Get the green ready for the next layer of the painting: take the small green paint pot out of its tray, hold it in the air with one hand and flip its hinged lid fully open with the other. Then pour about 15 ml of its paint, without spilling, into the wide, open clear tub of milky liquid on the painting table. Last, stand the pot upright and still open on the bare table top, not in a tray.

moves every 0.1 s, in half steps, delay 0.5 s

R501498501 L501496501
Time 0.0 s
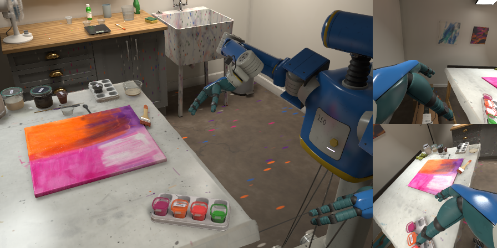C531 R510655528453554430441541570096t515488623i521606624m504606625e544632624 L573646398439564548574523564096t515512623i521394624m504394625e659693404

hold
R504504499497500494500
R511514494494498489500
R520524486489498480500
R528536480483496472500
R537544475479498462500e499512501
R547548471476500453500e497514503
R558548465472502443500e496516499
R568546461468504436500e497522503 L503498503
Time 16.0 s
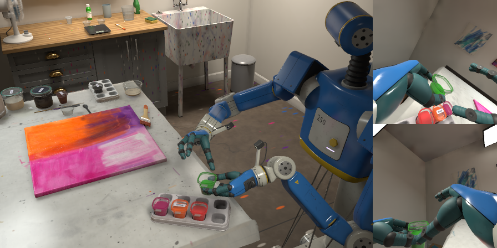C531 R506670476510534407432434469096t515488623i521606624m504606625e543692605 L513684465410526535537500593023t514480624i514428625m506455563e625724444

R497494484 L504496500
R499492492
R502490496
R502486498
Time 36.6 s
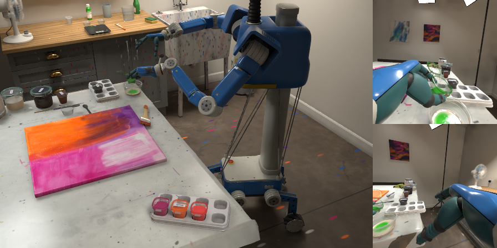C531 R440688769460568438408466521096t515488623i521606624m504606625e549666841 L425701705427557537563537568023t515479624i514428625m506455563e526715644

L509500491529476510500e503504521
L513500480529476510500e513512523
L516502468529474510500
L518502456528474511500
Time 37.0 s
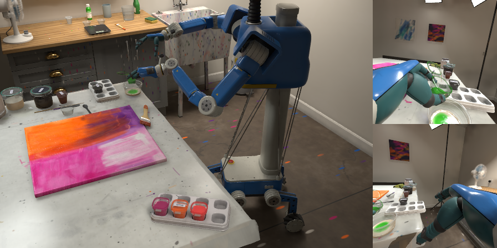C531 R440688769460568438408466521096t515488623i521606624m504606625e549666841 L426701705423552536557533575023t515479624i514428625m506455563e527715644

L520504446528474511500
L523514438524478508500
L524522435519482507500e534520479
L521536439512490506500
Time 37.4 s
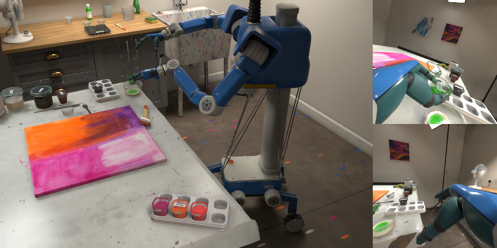C531 R439688769460568438408466521096t515488623i521606624m504606625e549666841 L427702702414539532541520589023t515479624i514428625m506455563e528716647

L518548449
L511558463
L507556483
L504546494
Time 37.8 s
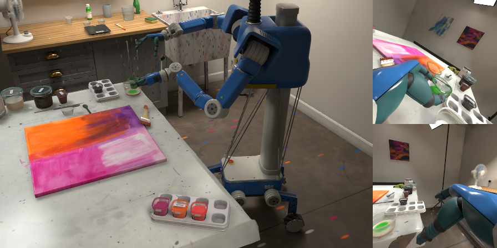C531 R440688769460568438408466521096t515488623i521606624m504606625e549666841 L431704689407528522524505597023t515479624i514428625m506455563e536722647

L504534498e504502498
L502518499
L501510497
hold
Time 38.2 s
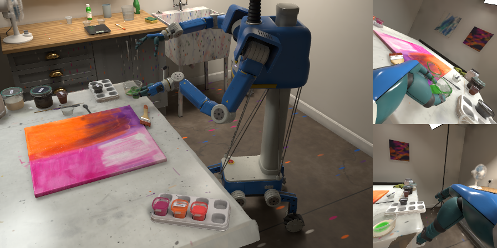C531 R440688769460568438408466521096t515488623i521606624m504606625e549666841 L433715682406526521522503597023t515479624i514428625m506455563e543725642

hold
hold
hold
L502500499
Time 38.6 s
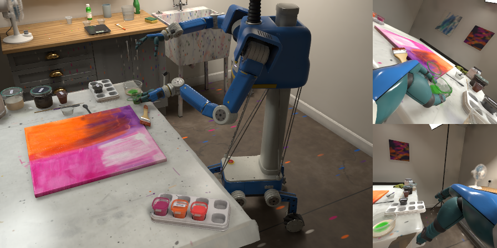C531 R440688769460568438408466521096t515488623i521606624m504606625e549666841 L433720682406526521522503597023t515479624i514428625m506455563e544725641

Lt502471492i505530491
Lt500490498i501510498
Lt500501500i500499500
Lt500503500i500497500
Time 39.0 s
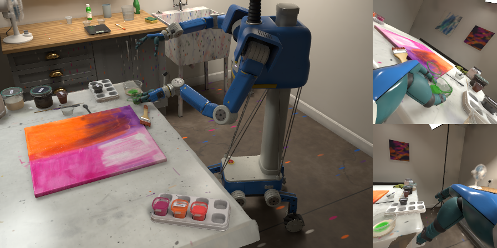C531 R440688769460568438408466521096t515488623i521606624m504606625e549666841 L433720682406526521522503597023t516479624i514428625m506455563e544725641

Lt500505500i500496500
Lt499512500i500488500m500501505
Lt500509500i501491500m500502507
Lt500504500i501496500m500501507
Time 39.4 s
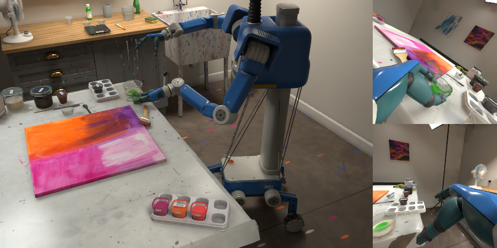C531 R440688769460568438408466521096t515488623i521606624m504606625e549666841 L433720682406526521522503597025t516481624i514426625m506455563e544725641

L504496498i501500500m500500506
L509496496m500499504
L517496494t499501500i500499500
L531496491m500500501
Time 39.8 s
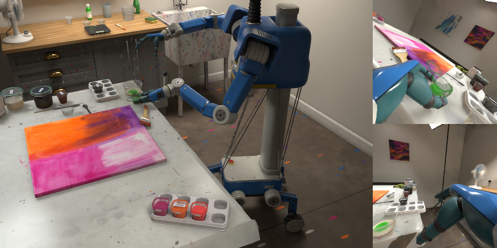C531 R439688769460568438408466521096t515488623i521606624m504606625e549666841 L433721682406526521522503597037t515489624i514418626m506456566e544725641

L544496490t500502500i500498500m500500501
L554492487501500497500
L556486486500500496500t500502500i500498500e533508482
L551474486499498489500e522504485
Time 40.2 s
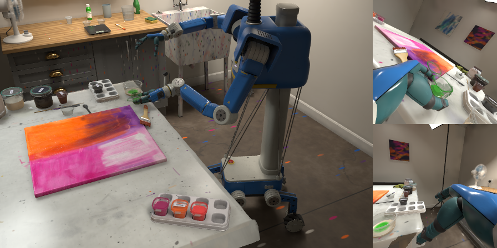C531 R439688769460568438408466521096t515488623i521606624m504606625e549666841 L434721681406526521522503597039t516491624i515416626m506457573e544725641

L544460490496498482500t500502500i500498500e505500496
L533444491496498473500e485496510
L525434492494498470500t500502500i500498500e466492521
L520428495494500465500t500502500i500498500e449486532
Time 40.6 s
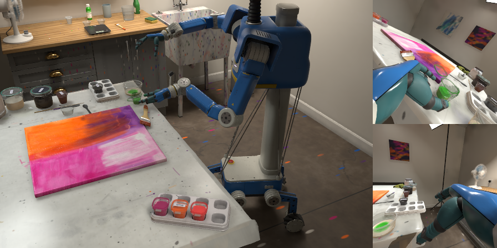C531 R440688769460568438408466521096t515488623i521606624m504606625e549666841 L444719679406528521522502597042t515492624i515414626m506456574e552728638

L518430496494500465500e440482536
L518434496495500467500e437476535
L515444495495498471500e441474531
L513458496497498479500e454478524
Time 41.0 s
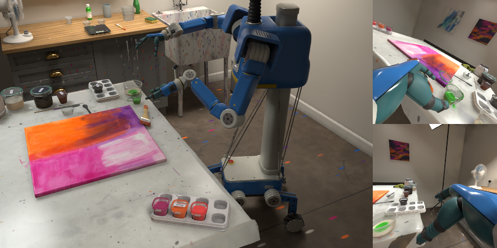C531 R440688769460568438408466521096t515488623i521606624m504606625e549666841 L452710677412543519522501598045t515494624i515412626m506456574e551727639

L510472497498500487500
L505486497499500494500
hold
hold
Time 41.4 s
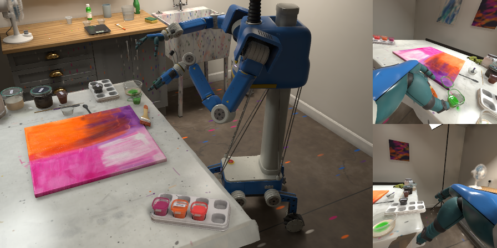C531 R440688769460568438408466521096t515488623i521606624m504606625e549666841 L455699677424563517522500598047t515496624i515411626m506456574e539723645

hold
hold
hold
hold
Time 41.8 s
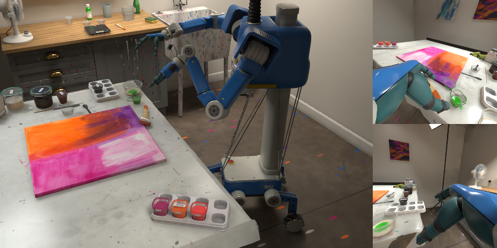C531 R440688769460568438408466521096t515488623i521606624m504606625e549666841 L456695677428567516522500598047t515496624i515411626m506456574e535721647

hold
hold
hold
hold
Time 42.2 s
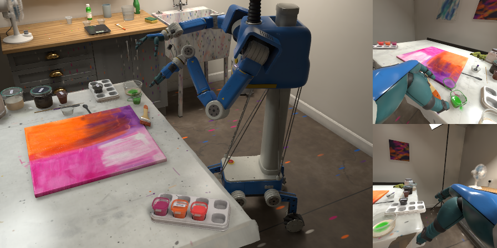C531 R440688769460568438408466521096t515488623i521606624m504606625e549666841 L456695677428567516522500598047t515496624i515411626m506456574e535721647

hold
hold
hold
hold
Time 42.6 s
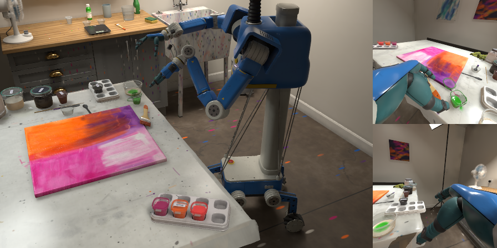C531 R440688769460568438408466521096t515488623i521606624m504606625e549666841 L456695677428567516522500598047t515496624i515411626m506456574e535721647

hold
hold
hold
hold
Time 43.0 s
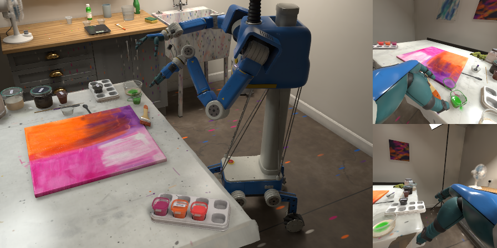C531 R440688769460568438408466521096t515488623i521606624m504606625e549666841 L456695677428567516522500598047t515496624i515411626m506456574e535721647

hold
hold
hold
hold
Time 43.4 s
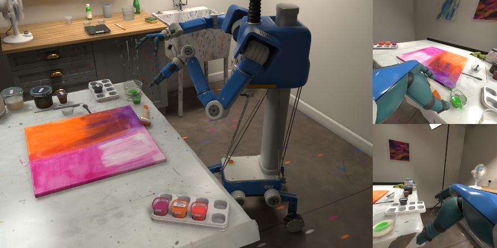C531 R440688769460568438408466521096t515488623i521606624m504606625e549666841 L456695677428567516522500598047t515496624i515411626m506456574e535721647

done
